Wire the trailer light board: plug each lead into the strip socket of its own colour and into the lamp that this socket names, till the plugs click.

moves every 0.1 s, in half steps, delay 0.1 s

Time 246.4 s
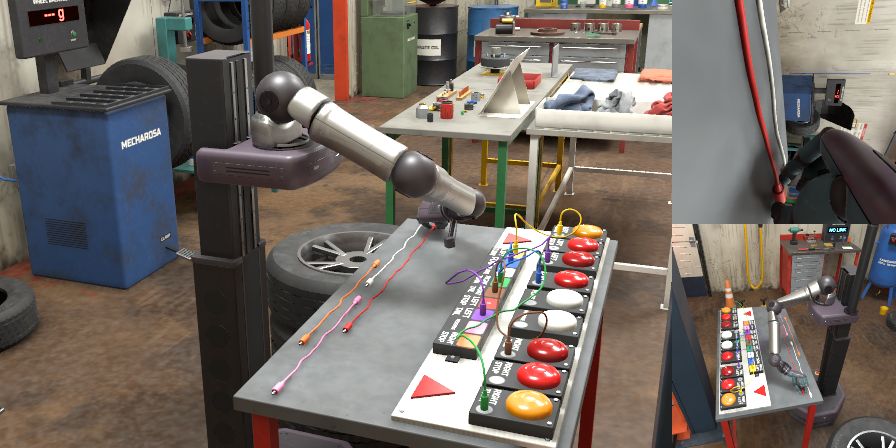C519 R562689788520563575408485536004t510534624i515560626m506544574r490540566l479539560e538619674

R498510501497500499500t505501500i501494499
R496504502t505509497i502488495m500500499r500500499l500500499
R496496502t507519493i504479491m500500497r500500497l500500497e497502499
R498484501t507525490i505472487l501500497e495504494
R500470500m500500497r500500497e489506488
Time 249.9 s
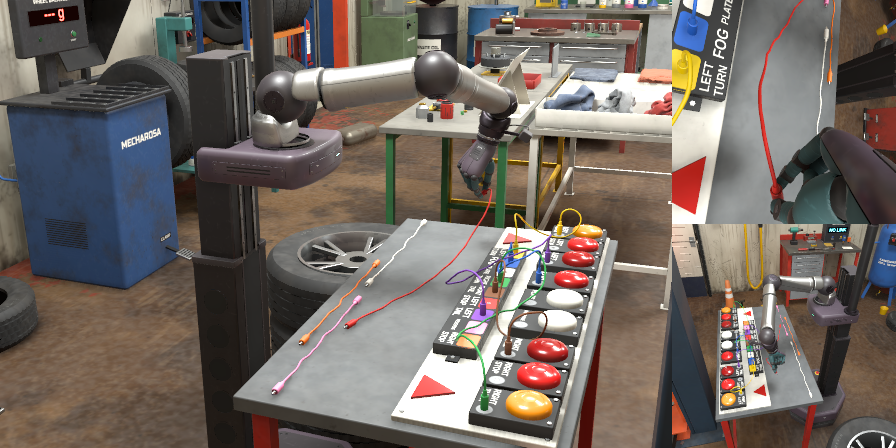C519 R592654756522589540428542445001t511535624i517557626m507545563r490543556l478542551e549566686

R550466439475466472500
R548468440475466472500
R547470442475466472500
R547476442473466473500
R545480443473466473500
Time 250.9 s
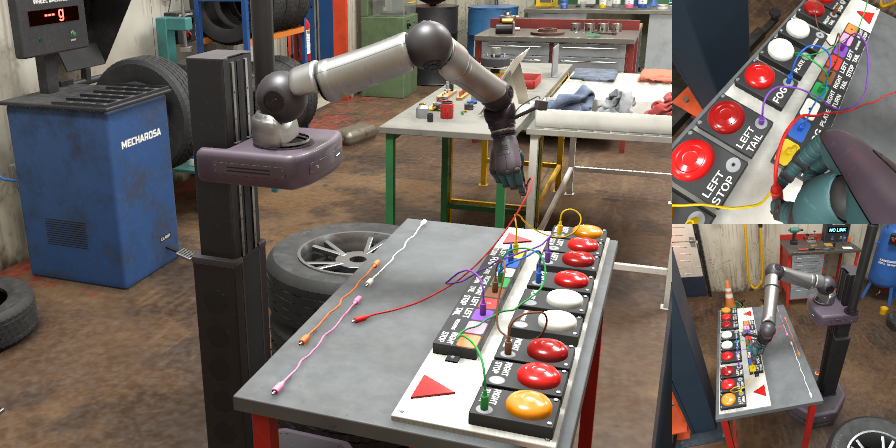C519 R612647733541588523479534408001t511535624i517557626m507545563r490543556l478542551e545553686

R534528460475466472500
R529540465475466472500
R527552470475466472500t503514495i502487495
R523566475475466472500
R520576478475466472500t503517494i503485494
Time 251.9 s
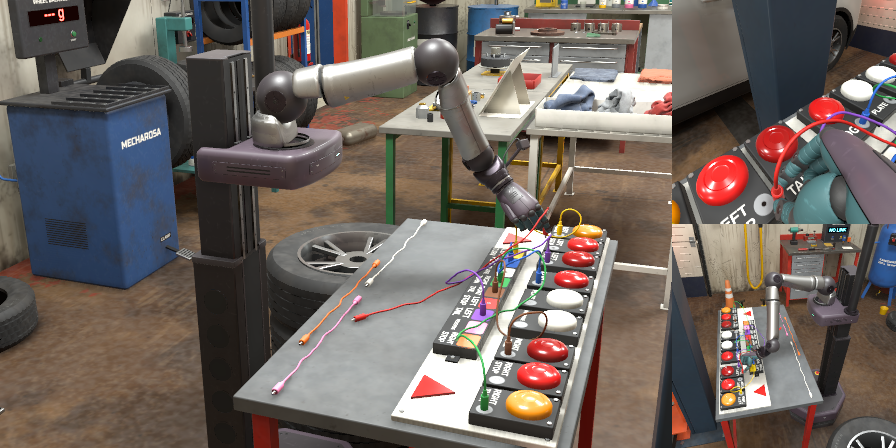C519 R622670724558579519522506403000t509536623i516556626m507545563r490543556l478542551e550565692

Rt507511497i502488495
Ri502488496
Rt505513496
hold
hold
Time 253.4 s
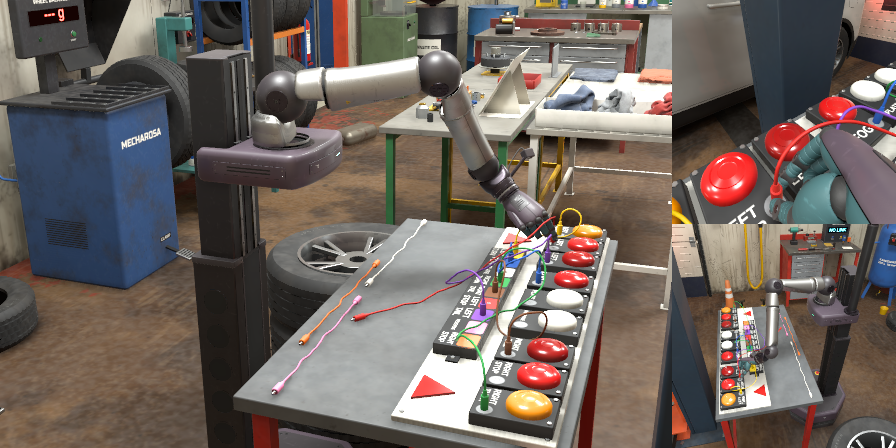C519 R627674725559580514523500403001t513535624i516557626m507545562r490544555l478542550e552570696

hold
R497502499
hold
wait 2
R497500499498500501500
R497500499497500504500
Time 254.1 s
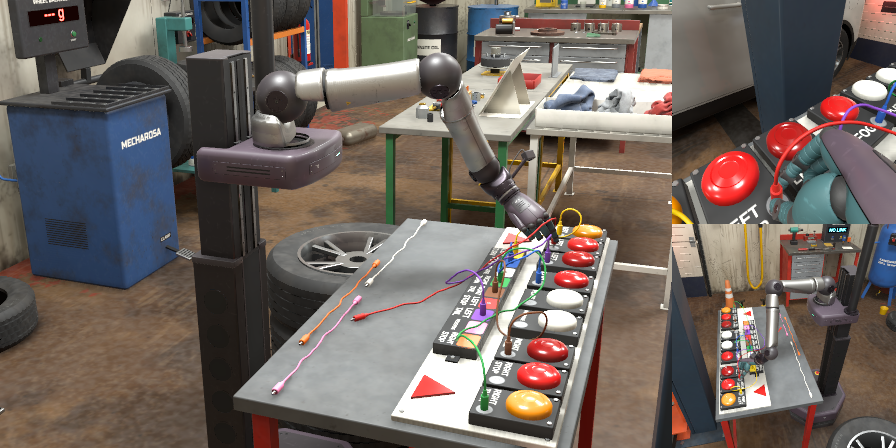C519 R627675725559580514523500403001t513535624i516557626m507545562r490544555l478542550e552571697

R499506498
R497512499498500501500
R497516499495500498500
R496516500491500496500t503514496i502485495
R496514500t503517494i503483493
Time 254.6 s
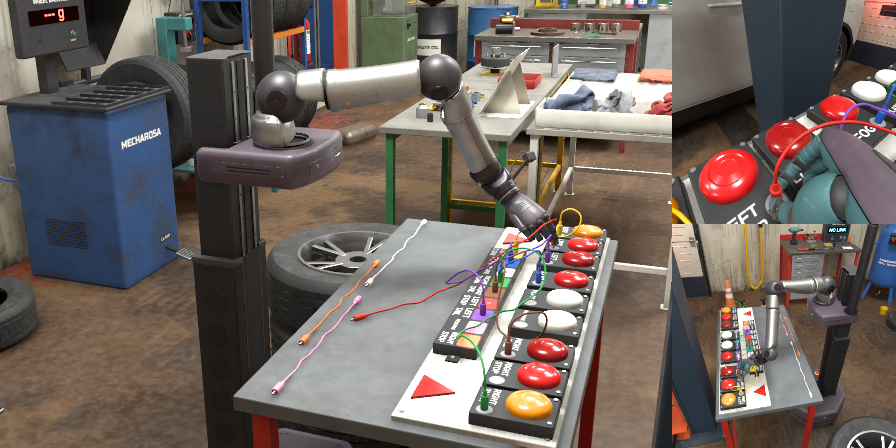C519 R627676725558581511523498403001t514535624i516557626m507545562r490544555l478542550e552572699

R496512500495500498500t503519493i504480492
Rt502522492i504478490
Rt502524491i502476489
Rt502526489i499474487
hold
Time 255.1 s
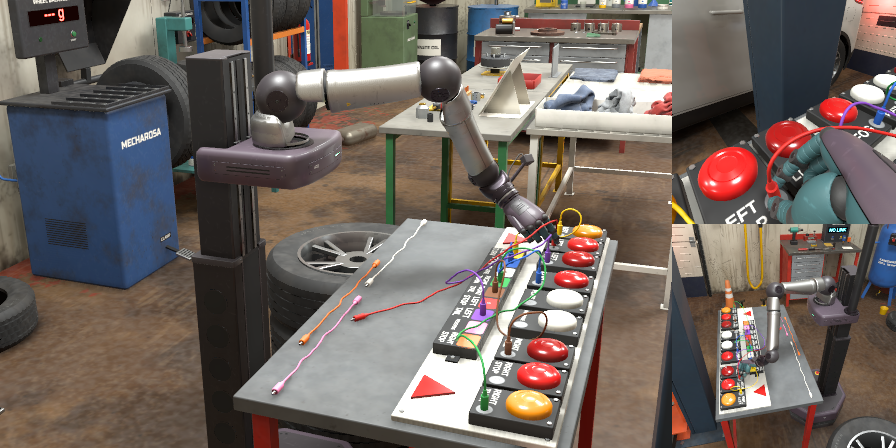C519 R627677725559581509522494403000t515536624i518556626m507545563r490544555l478542550e553573700

hold
hold
hold
R496506497504498498500t503523491i505477489m500500501r500499501l500499501
R496502497508498498500t501511496i502490495m500498503r500500503l501498504
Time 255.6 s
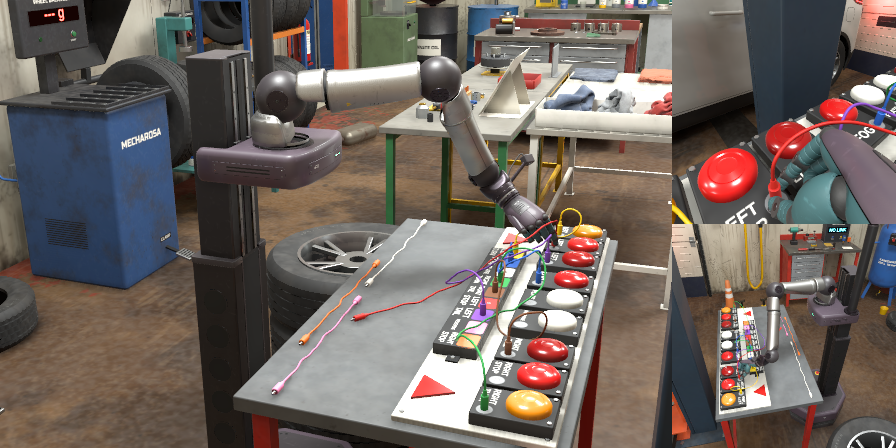C519 R627677725559580509523494403000t515536624i516556626m507545563r490543556l478542551e553573700

R496500497510500497500t501497500i500504499m500498506r500498505l501498506
R496496497512500496500t500492500i499509500m500499510r500498506
R496480497t500492500i499510500
R497466499t500494500l500500502
R497466499t500498500i500502500m499500502r500500502
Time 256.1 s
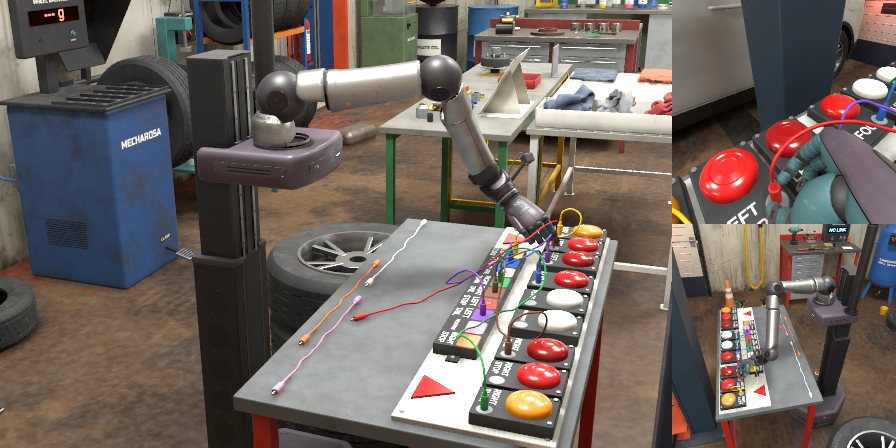C519 R627675725560579514523500403013t515528624i515566625m507543573r490541562l478540557e552571697

Rr500500502l500500502
Rr500500502
Rr500500502
hold
Rr500499501l501499501
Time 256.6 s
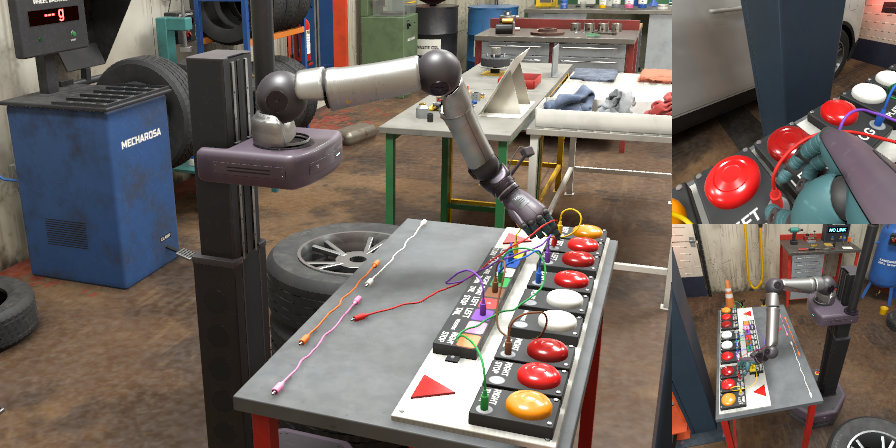C519 R627672725560579514523500403013t515527624i516566625m506543574r490541565l478540559e552569697

R499498498t500504500i500496500
R502498499
R504498500t500504500i500496500
Rt500503500i500495500
Rt500503500
Rt500503500i500495500
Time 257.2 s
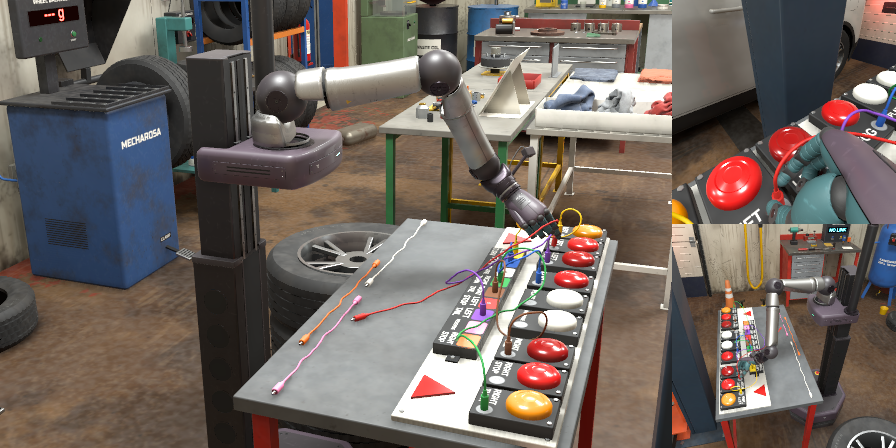C519 R628672725560579514523500403005t515532624i516560625m506543574r490540566l479539560e552569697

Rt500503500i501495500
Rt500503500i501495500
R495498498t500504500i500499500
R491500500t500501500i500498499
R491502500498500501500t500506498i501492497m500500499r500500499l500500499
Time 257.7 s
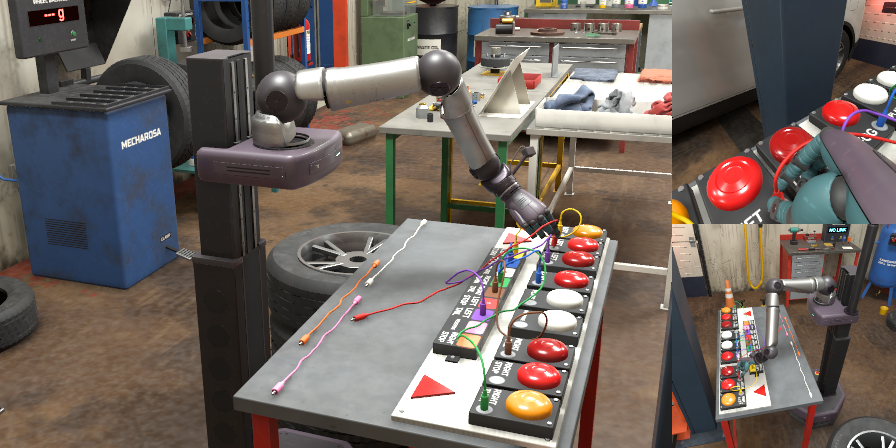C519 R628672725560579514523500403000t515536624i516557626m506543574r490540566l479539560e552569697

R491506500497500499500t500507498i501490497m501500497r500500497l500500498
R494510501496500500500l500500497
R495514503495500498500m500500497r500500497
R495518503m500500497r500501498l501501498
R495522503496500500500r500501498
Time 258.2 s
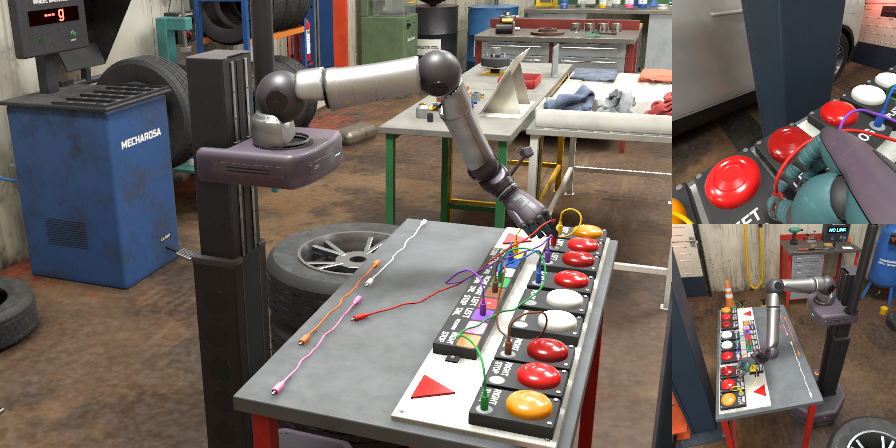C519 R627673725561578512523497403000t516535625i516554625m506543571r490540562l479539557e552570698

R496526500494500501500i501493498m500500498l500501499
R494528501494500501500
R494528501
R495522503
hold
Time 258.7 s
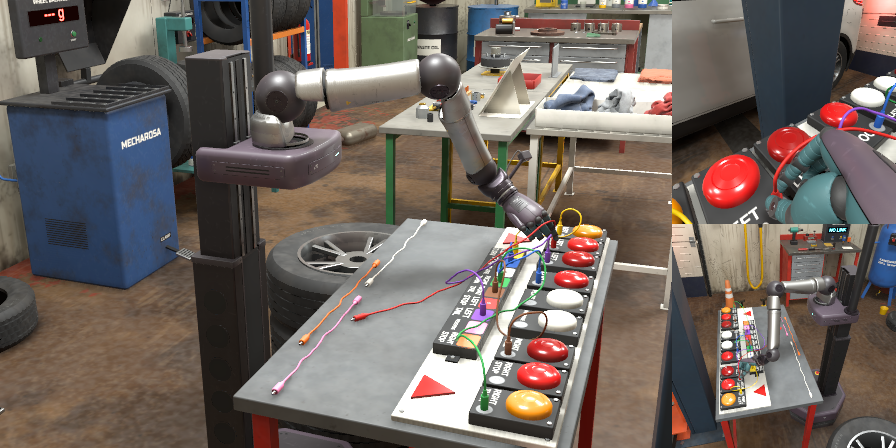C519 R627674725562578509522493403000t518535625i516554626m506543568r490541561l479540555e553572700

hold
R495506503505500504500
R496494500507500505500t497504498i500497498m500500501r500500501
R496492500510498506500t497497499i499505499m500500502r500500502l500500502
R496492500511498503500t498493500i499511500m500501504r500501503l500500503
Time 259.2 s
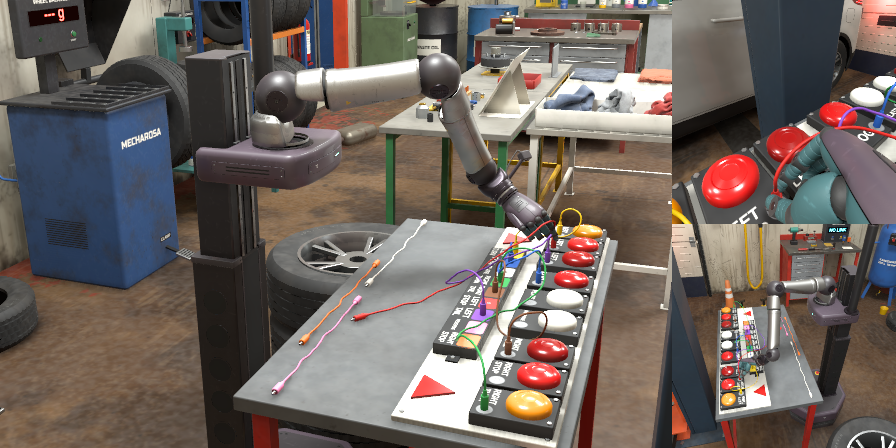C519 R627674725561579510522495403000t517535624i516555625m506543569r490541562l479540556e552571699

Rt498492500i499511500r500500503l500500502
R494492496i499509501m500500502l500500502
R481482494t500498500i500503500m500500502
R461466490r500499501
R438444484i500499500m500500501l501499501
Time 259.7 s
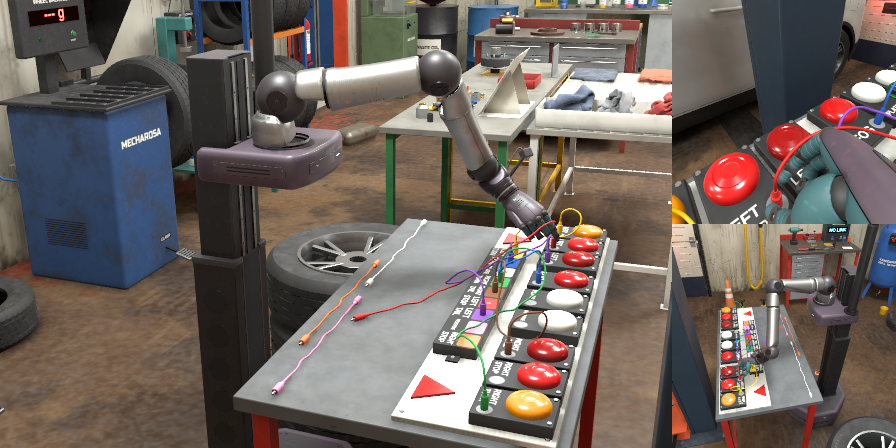C519 R626672725560579514523500403013t515528624i515566625m506544573r490541565l478540559e551567696

R418426481
R401422478e467416458
R386428479
R376440480
R370448479
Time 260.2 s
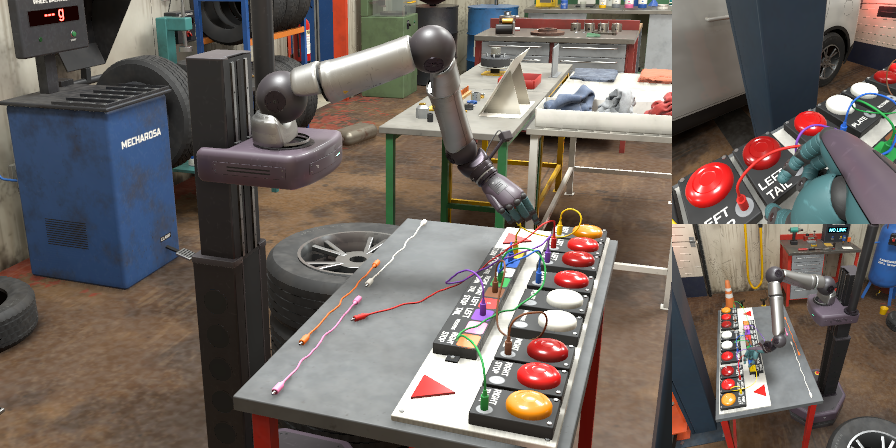C519 R608659721560579514523500403012t515528624i515566626m506544574r490540566l479539560e545551689

R368456480
R374460481
R388466483
R410472486
R441482490
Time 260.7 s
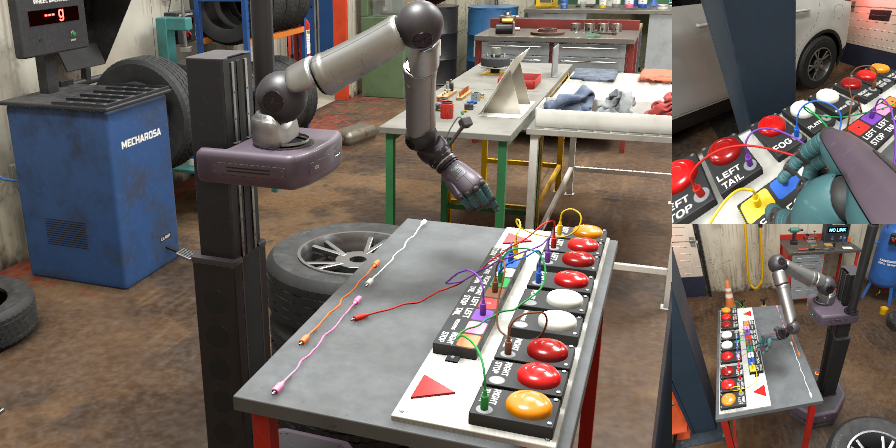C519 R584650718560579514523500403012t515528624i515566626m506544574r490540566l479539560e539541686

hold
hold
hold
R496498500
hold
R491498496500500504500
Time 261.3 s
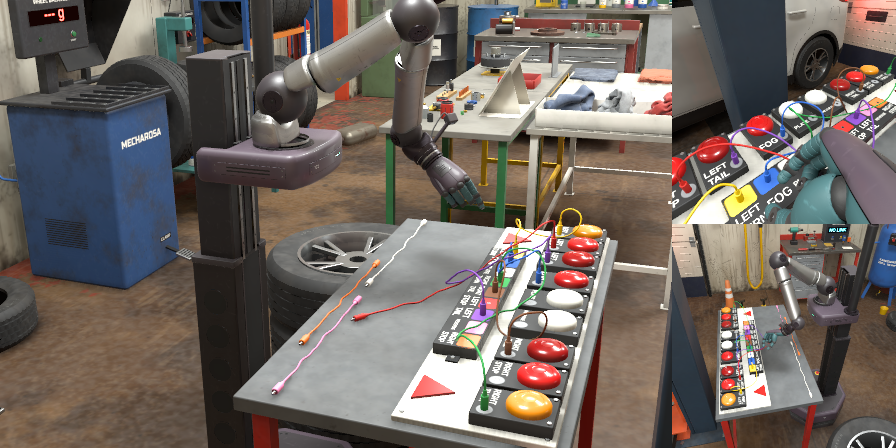C519 R579649717560579514523500403012t515528624i515566626m506544574r490540566l479539560e538539686

R480498488495500512500
R467500474489498522500e484482486
R451502462482496531500
R441506450480494540500
R430510437477494543500
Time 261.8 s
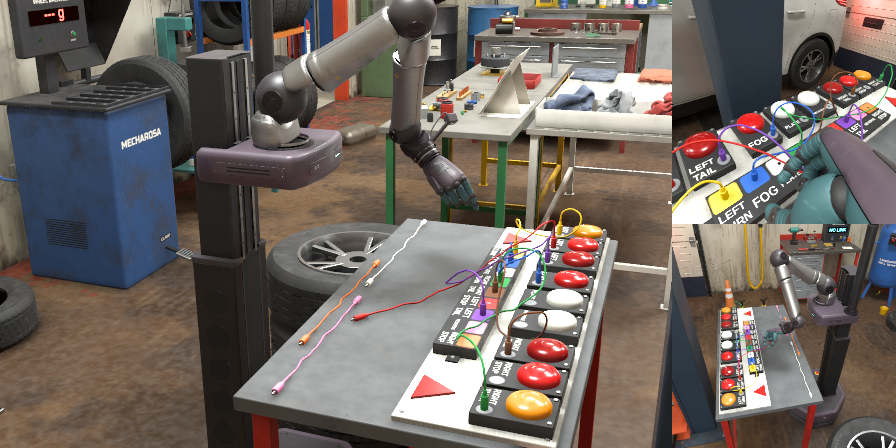C519 R573649713550586509525496403012t515528624i515566626m506544574r490540566l479539560e535536684

R420514426476494546500
R413520417476494546500
R406524409476494546500
R403528406476494546500e485498471
R402530404477494543500
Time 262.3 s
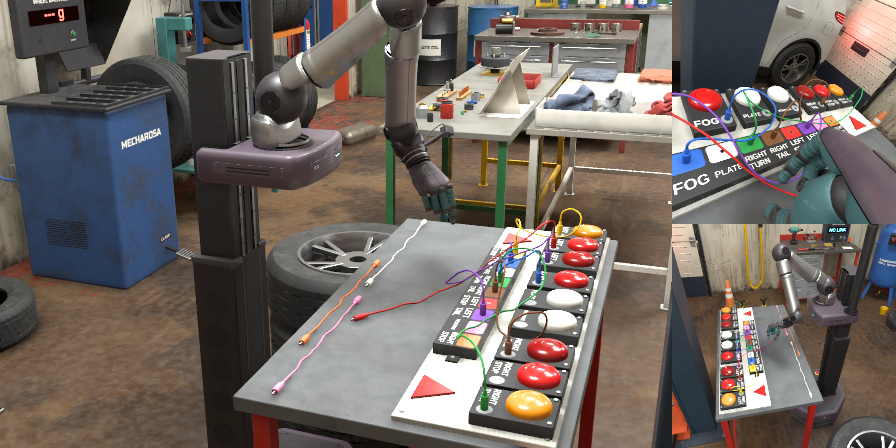C519 R556654697521598496531490406012t515528624i515566626m506544574r490540566l479539560e530531680

R401534402477494543500
R403536402477496543500
R403538402477496543500
R403540403477494543500e514540470
R406542404477494543500e519550470
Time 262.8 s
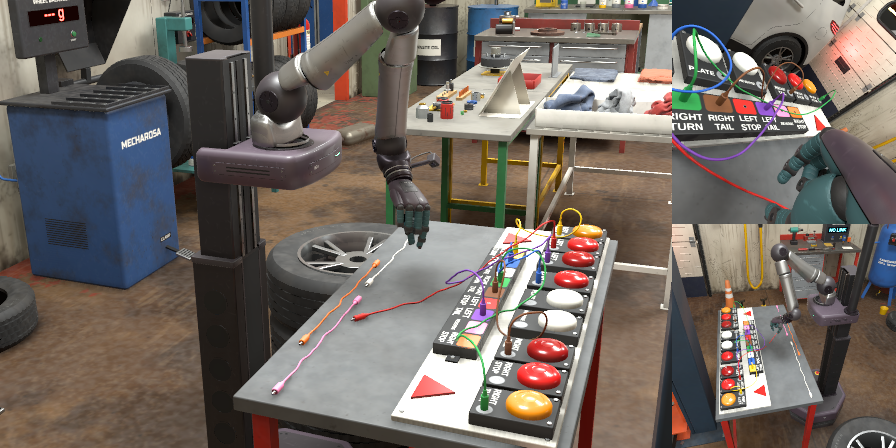C519 R536661677491598481538485409012t515528624i515566626m506544574r490540566l479539560e531535674

R407546406475494544500e527560473
R412548410475494544500e532570479
R420548417476494546500e534580487
R428548425474494547500e538584492
R438548435474494547500
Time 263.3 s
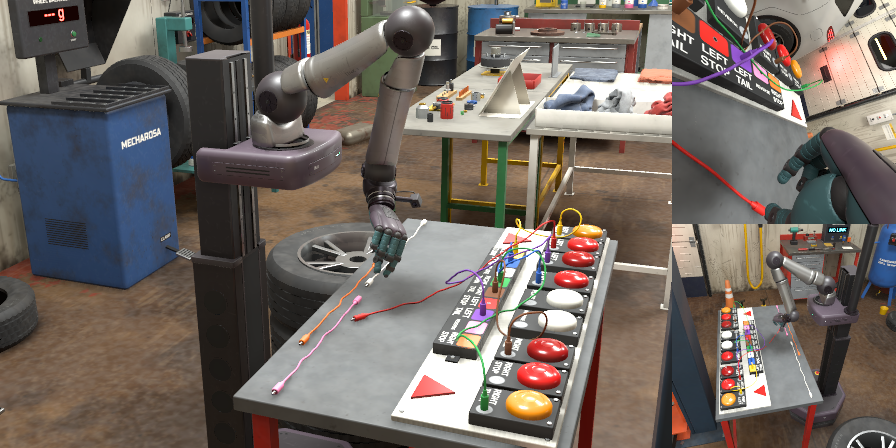C519 R517670658464586465547484413012t515528624i515566626m506544574r490540566l479539560e536549670

R449546448474494547500
R462544461478494540500
R474538475482496531500
R484528486489496522500
R490516494
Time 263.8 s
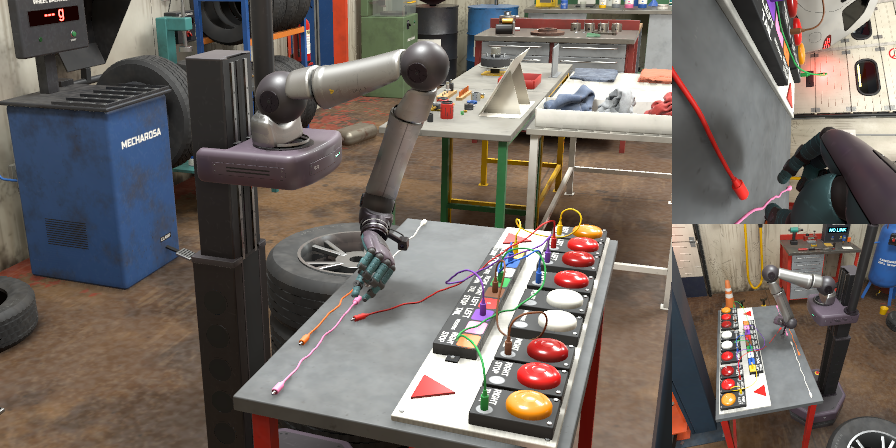C519 R508678649444567451555486417012t515528624i515566626m506544574r490540566l479539560e543565672

hold
R497502499
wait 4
R500500500
hold
hold
R498500501
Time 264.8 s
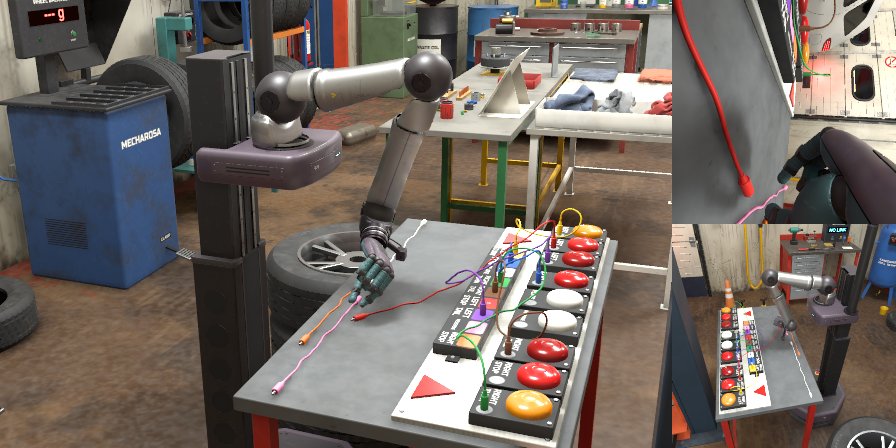C519 R508680648442564450556486418012t515528624i515566626m506544574r490540566l479539560e544567673

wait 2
R500514500
R501530502
R501542502
R501544502
R500536500
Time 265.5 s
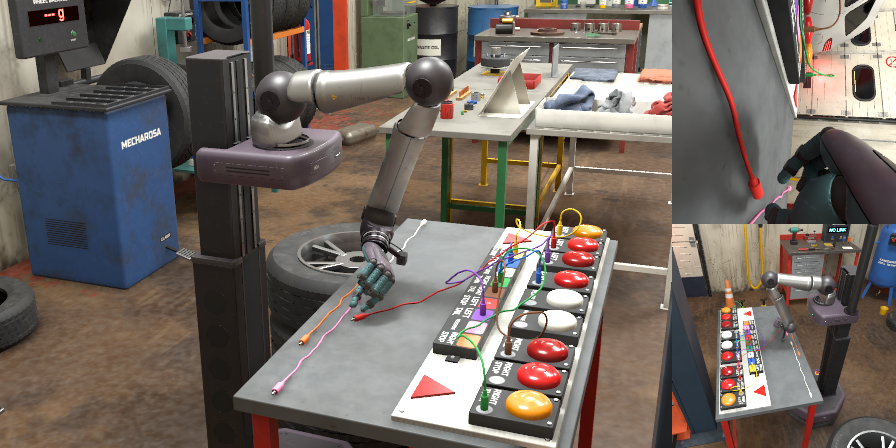C519 R508684648442564450556486418012t515528624i515566626m506544574r490540566l479539560e545573673

R498526501
R498516501
hold
hold
Rt503499501
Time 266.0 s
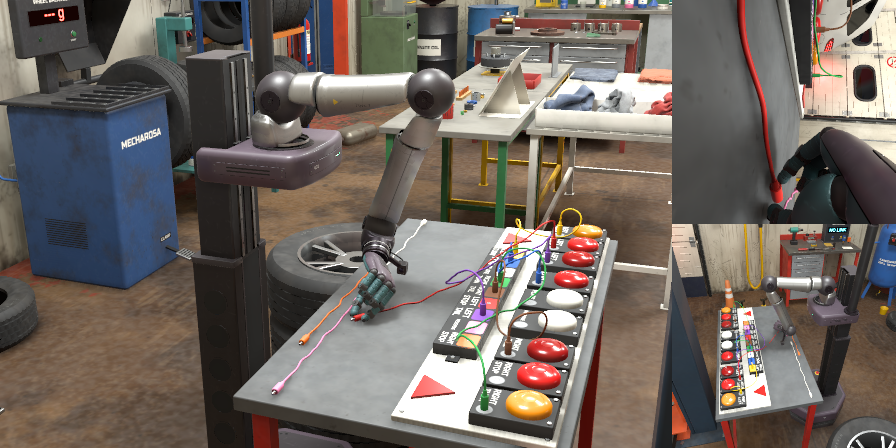C519 R508688649442564450556486418011t512529624i515566626m506544574r490540566l479539560e546576673

Rt504499501
Rt505498501
R496506497t503504501i500495500
R496512497
R496514497t503505500i500494500
R497512499t505506500i501494500
Rt506506500i501494500
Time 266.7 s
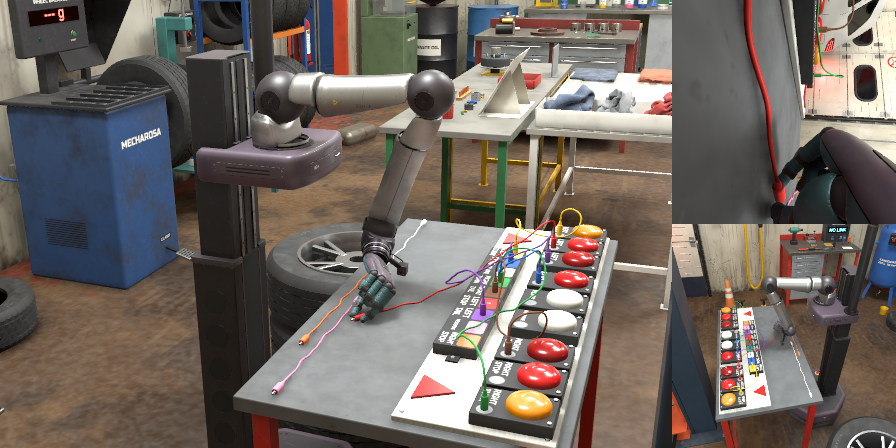C519 R508689648441563449556486418006t509532624i515561626m506544574r490540566l479539560e546577673

Rt505506500i501492499
Rt505506500i501491499
Rt506506498i502490497
R495506498t506515495i503481493m500500498r500501498l500500498
R495496498t507524490i505473487m500500497r500500497
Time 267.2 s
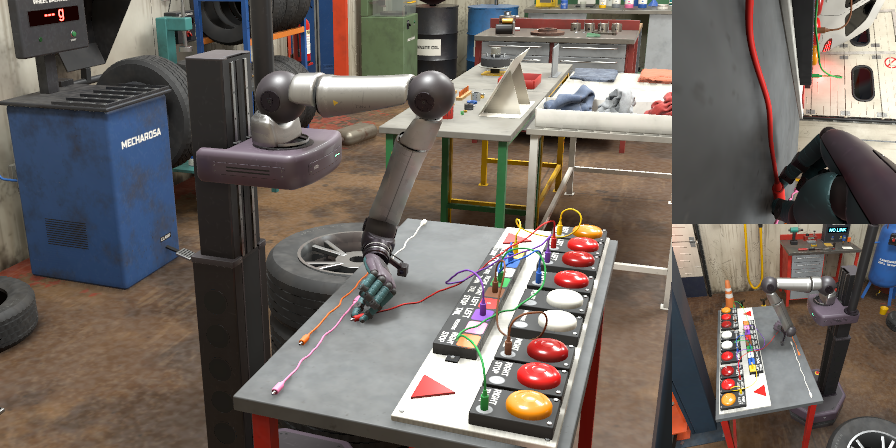C519 R509689648442563449556485418001t510536624i515559627m506544574r490540566l479539560e546577674

R496484500t507525489i506471486m500500497l501500497
R494470501m500500497r500500497
R496460502t506523492i504476490m500500497r500500497l501501497
R496460502t506516495i503484494m500500497r500500497e492458493
R497470499t506514496i502488496m500500497r500500497l500500498
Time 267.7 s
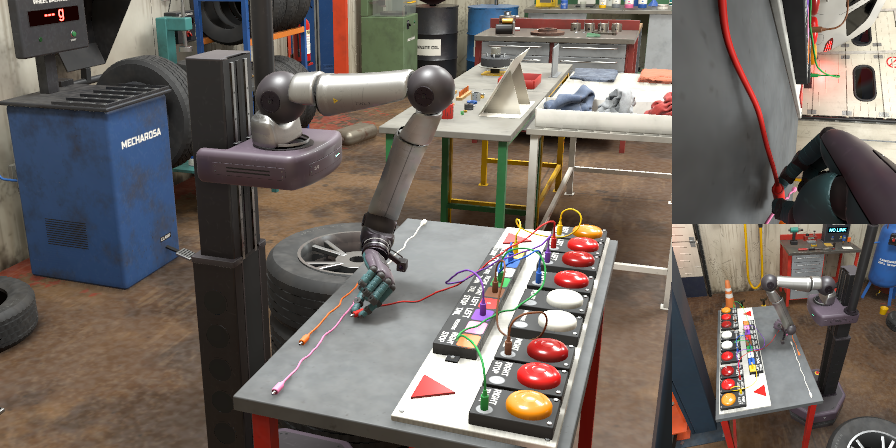C519 R508685648442564450556486418000t510536624i516557626m507544569r491540561l479540555e545571673

R497482499m500500497r500500497l500500498
Rm500500497l500500498
Rm500500497r499501498l500501498
hold
Rt504515495m500501498l500501499
